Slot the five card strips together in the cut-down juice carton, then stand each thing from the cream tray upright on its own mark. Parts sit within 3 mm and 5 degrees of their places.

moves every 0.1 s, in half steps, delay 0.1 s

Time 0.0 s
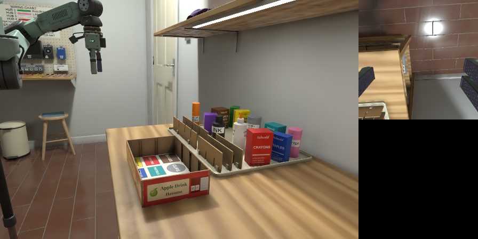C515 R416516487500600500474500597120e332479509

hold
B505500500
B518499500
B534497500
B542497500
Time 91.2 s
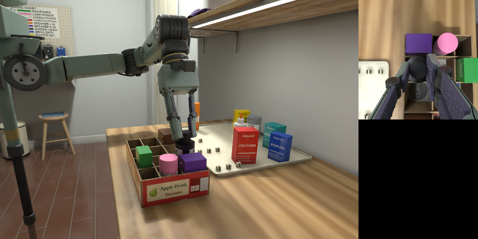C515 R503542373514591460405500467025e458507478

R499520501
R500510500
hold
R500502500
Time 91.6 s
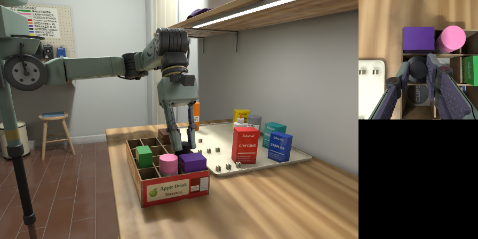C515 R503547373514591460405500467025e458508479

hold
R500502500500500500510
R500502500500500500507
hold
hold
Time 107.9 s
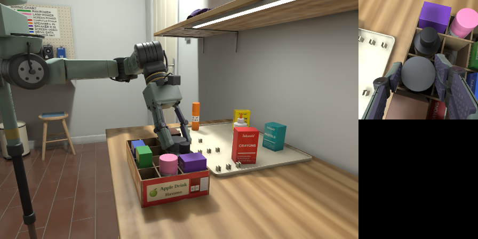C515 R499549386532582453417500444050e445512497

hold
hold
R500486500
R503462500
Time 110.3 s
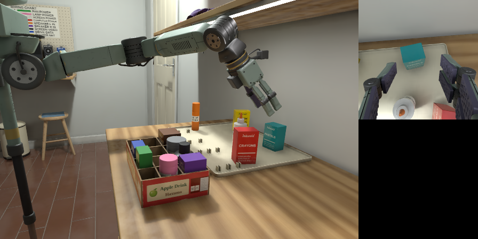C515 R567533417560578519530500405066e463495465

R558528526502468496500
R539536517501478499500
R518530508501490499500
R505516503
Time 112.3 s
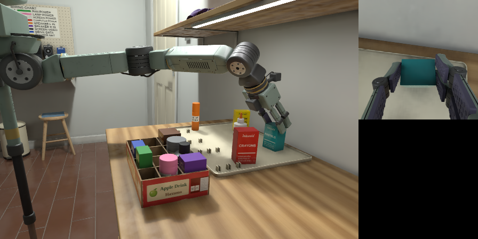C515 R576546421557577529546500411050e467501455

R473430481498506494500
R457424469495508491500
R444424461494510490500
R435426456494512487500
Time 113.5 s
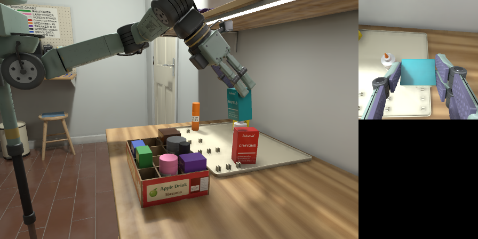C515 R535516393568572517532492406050e459484467

R400506460
R400510468503500503500
R394514477
R395518484
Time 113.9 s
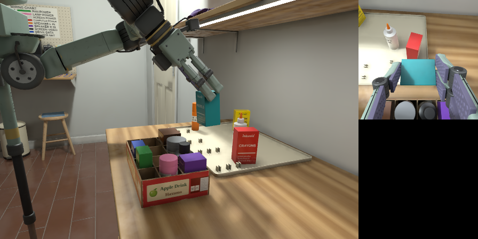C515 R513517385567572518532494405050e459481464

R394520489499498501500
R399524491
R416536489501498504500
R438550488505500509500e507498472
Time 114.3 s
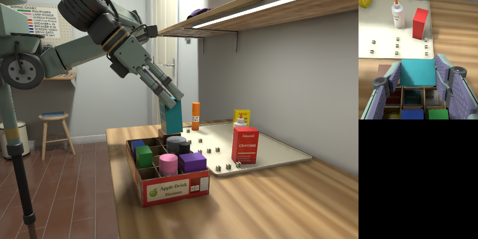C515 R490523382566573518532493406050e460480461

R469552490506500513500e501486477
R493544495506500513500e501492483
R501524499
hold
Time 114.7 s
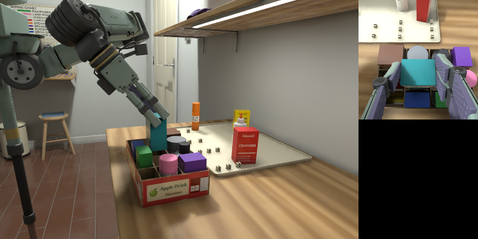C515 R486532381561577521533500405050e461478458

R500500500500500500500
hold
hold
R500508500
R499520499501500499500
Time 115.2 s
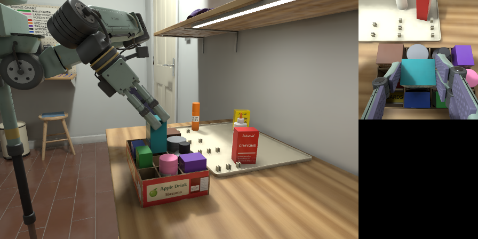C515 R486533381561577521533500405050e461479458

R499534499
R500542500
R500548500
R499548499
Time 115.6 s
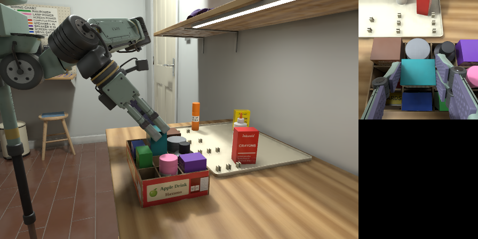C515 R486542381561576522533501406050e463482456

R497538500
R499522501
R499510501
hold
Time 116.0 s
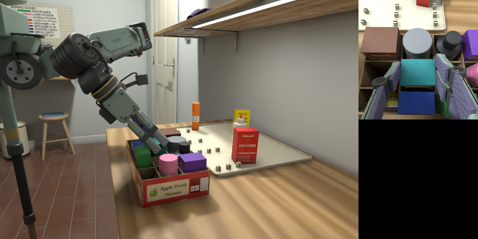C515 R486548381561576521533500405050e464485456

R501502499
hold
R500500500
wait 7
R500500500500500500510
R500500500500500500507
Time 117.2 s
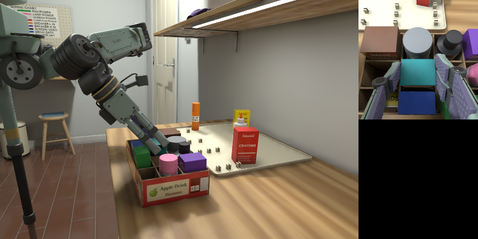C515 R486548381561576521533500405050e464485456

hold
hold
hold
R501486501
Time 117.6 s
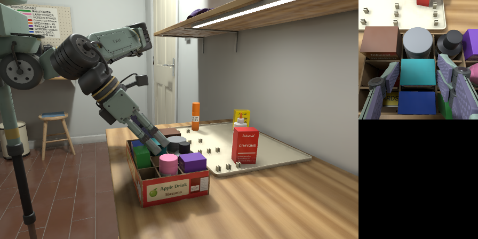C515 R486548381561576521533500405057e464485456

R504464504
R520454522500502500500
R543458545499506501497
R563472568500508503500
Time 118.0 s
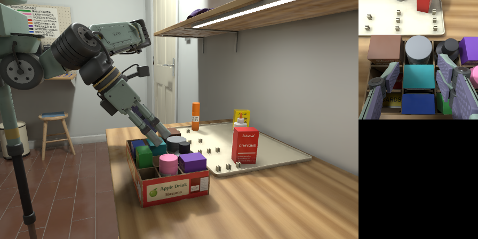C515 R487541383561576521532500405057e462482459

R569488578500508503496
R574498584499508501500
R576500585499510501500
R573500582499510501500
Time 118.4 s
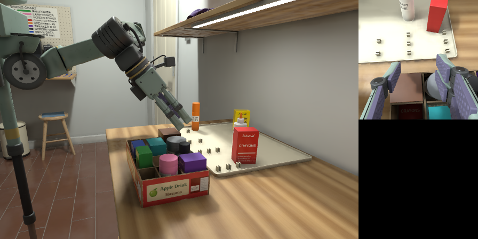C515 R504538401560578516526500403053e451484482

R574500584500508500497
R574502581500508500500
R574502581500510503500
R574500584500510503500
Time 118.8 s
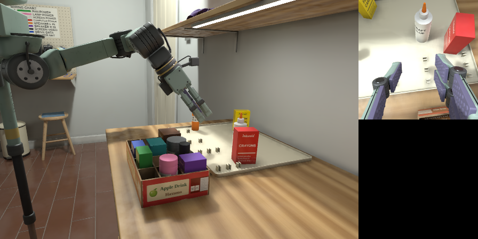C515 R520538419560579512519500402050e443488494

R573500582499508501497
R573500582500508500500
R573502582501510501500
R573502582500510503500
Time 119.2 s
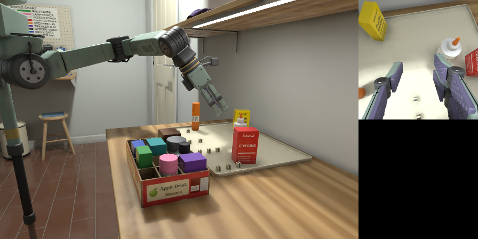C515 R536538437559580508512500401047e439493500

R574500584499508501500
R574500584500508500500
R573500580500508500497
R565500571500508500500
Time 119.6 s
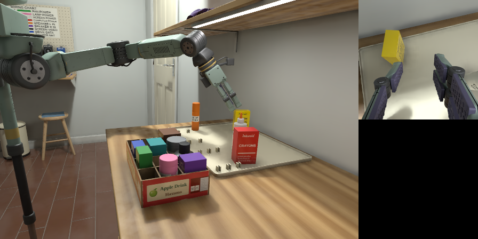C515 R552538456558581503505500400047e440497500

R551500554500506500500
R532500533500504500500
R513500512
hold
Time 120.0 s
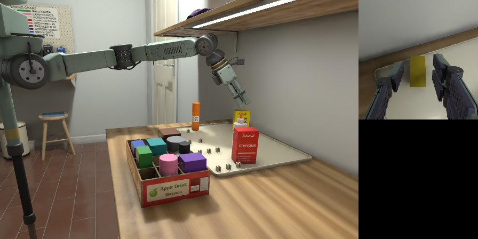C515 R562538466557582500501500400044e443499498

hold
R501504499
R500522497
R499540496501498501500
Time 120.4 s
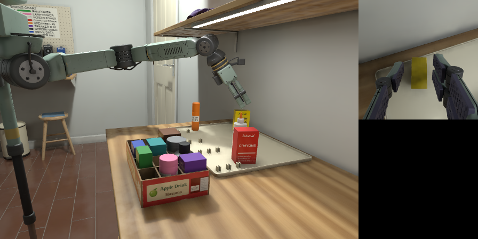C515 R562538466558582501501500400044e442500498

R500544497
R500534497500500500473
R500520500
R499508501
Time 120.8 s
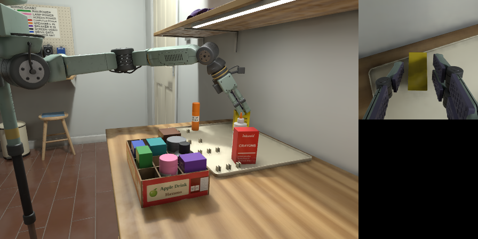C515 R562547465557582501502500400040e443503498

hold
hold
hold
R492484494500502500500
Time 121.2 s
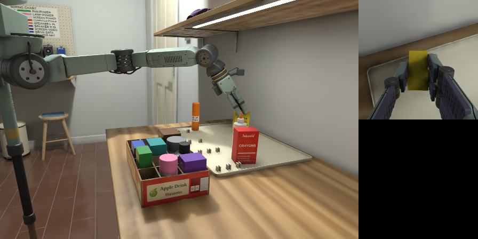C515 R561548465557582501502500400027e443504499

R480470486500508500500
R455464468500518500500
R431470452500528500500
R416472444500534500500
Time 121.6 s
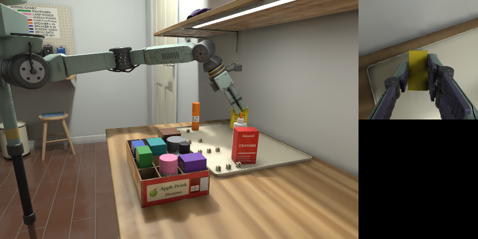C515 R555542460557582496492501400027e437501503

R413474444501534501500
R412472439500534503500
R410474438500536503500
R412474439499536501500
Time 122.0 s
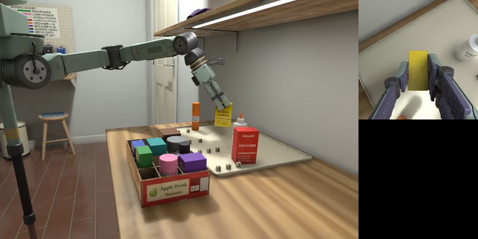C515 R536536448555582483468501405027e427499510

R413474441499534501500
R411472442499534501500
R413470444500534503500
R410468444500534503500
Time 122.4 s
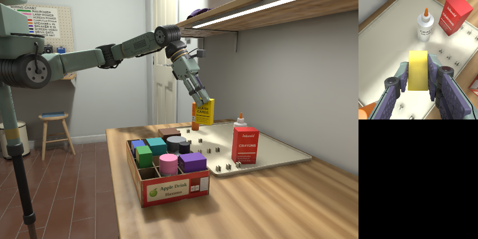C515 R519531437550582471448501414027e422499513

R413466444500532500500
R411462445499530501500
R411460445499528501500
R413468444499528501500
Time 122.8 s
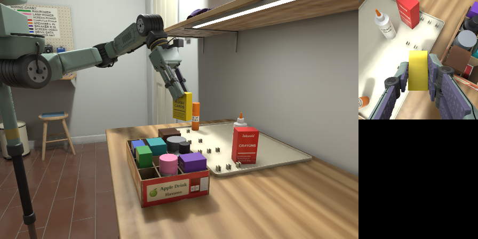C515 R498523423540582460428501430027e417497515

R415480437499532501500
R422500427499534501500
R433520421501532501500
R447540419503530500500e550518477
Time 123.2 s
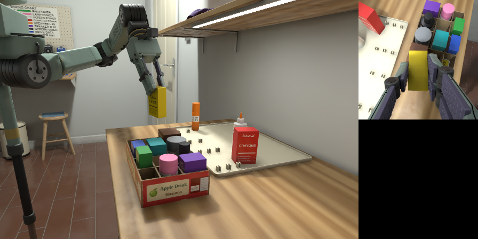C515 R480521409530582452414501448027e421498513

R456550424503528500500e553518472
R470548441499522501500
R479536465496516501500
R488520484
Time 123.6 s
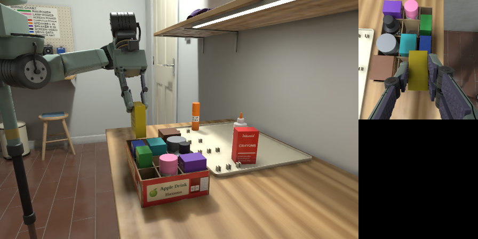C515 R472531395520583448406501465027e429502509

hold
hold
hold
R501510501
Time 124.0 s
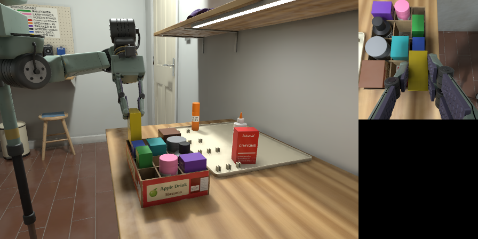C515 R471532394519582447406500467027e429503509

R501520501
R500532500
R500542500
R500550500
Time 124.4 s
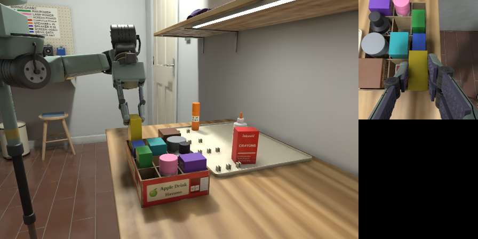C515 R471539394519582446406500467027e429507510

R500550500
R499538501
R499522501
R500510500
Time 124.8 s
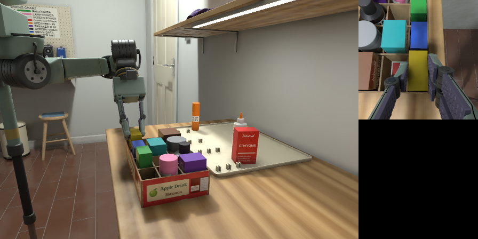C515 R471547394519582446406500467027e428511510

hold
hold
R500502500500500500510
R500502500500500500507
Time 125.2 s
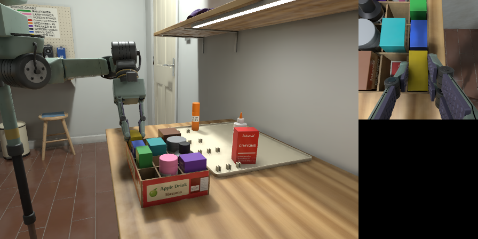C515 R471548394519582446406500467027e428511510

hold
hold
R500486500
R500462500
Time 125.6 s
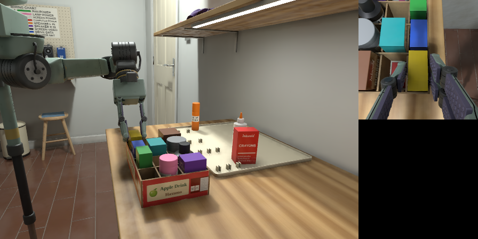C515 R471547394519582446406500467034e428510510

R503440500
R507422502500498500500
R524426509500490500500
R551450516500480500500
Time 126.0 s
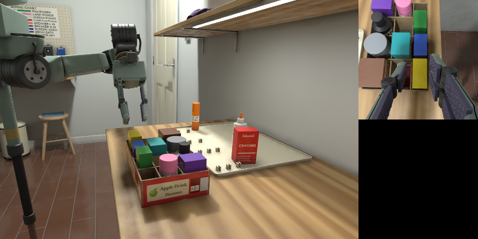C515 R473532395521582447407501464034e429502509

R577472523500472500500
R590490527500466500500
R593500530500464500500
R594502531499462499500
